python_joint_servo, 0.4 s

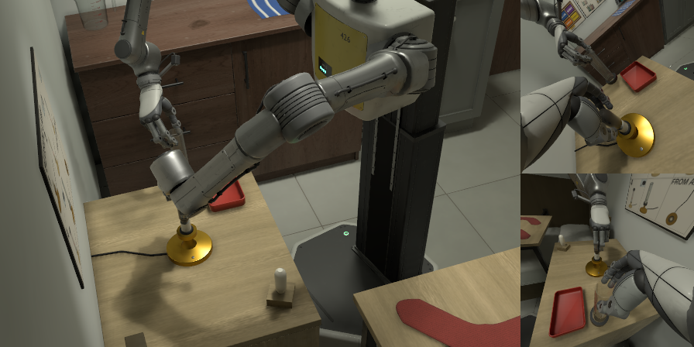R joints 118 58 -146 107 -148 -25 -78, 522 -188 188, -32 34 -88, 73 68 0, 34, tips 14 25 134, 26 75 135, 7 75 135, -11 46 61. L joints 102 39 -131 85 1 38 71, 609 36 151, 1 -1 -100, 27 96 0, 38, tips 14 -24 134, 26 -77 135, 7 -78 135, -11 -43 71. Torso joints 733. Base. Camera 984 1162 1228, -36 -68 -64, -86 50 -5
right.servo_j([2.056, 1.015, -2.549, 1.863, -2.580, -0.444, -1.366])
right.gripper.move(0.034)
right.move_thumb(0.014, 0.025, 0.134)
right.move_index(0.026, 0.075, 0.135)
right.move_middle(0.007, 0.075, 0.135)
right.move_ring(-0.011, 0.046, 0.061)
left.servo_j([1.775, 0.688, -2.290, 1.487, 0.012, 0.661, 1.242])
left.gripper.move(0.038)
left.move_thumb(0.014, -0.024, 0.134)
left.move_index(0.026, -0.077, 0.135)
left.move_middle(0.007, -0.078, 0.135)
left.move_ring(-0.011, -0.043, 0.071)
torso.move(0.733)
base.move(0.000, 0.000, 0.000)

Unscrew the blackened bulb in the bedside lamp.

right.servo_j([2.062, 1.017, -2.552, 1.866, -2.580, -0.446, -1.364])
right.gripper.move(0.020)
right.move_thumb(0.017, 0.046, 0.128)
right.move_index(0.025, 0.064, 0.133)
right.move_middle(0.006, 0.064, 0.131)
right.move_ring(-0.011, 0.045, 0.061)
left.servo_j([1.689, 0.458, -2.184, 1.002, -0.315, 1.394, 0.763])
left.move_thumb(0.014, -0.023, 0.134)
left.move_index(0.026, -0.076, 0.135)
left.move_middle(0.007, -0.077, 0.135)
left.move_ring(-0.011, -0.044, 0.070)
torso.move(0.732)
